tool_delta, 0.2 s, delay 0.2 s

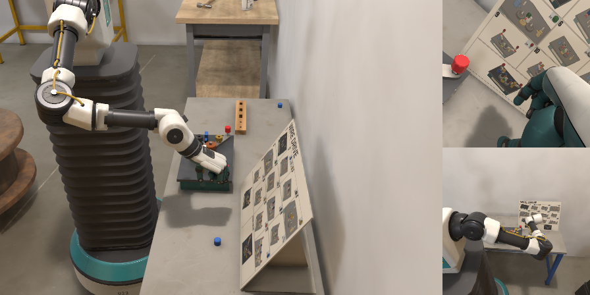R -25 780 947, 0 100 1, 100 0 4, 30, tips 15 16 124, 15 78 126, 6 43 74, -9 40 66, -21 39 60. Base. Camera 1696, 0 57 82, 100 0 0

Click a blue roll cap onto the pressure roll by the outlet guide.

R426503518499499571501t500500500m500500500r500500500l501500499 B500500500
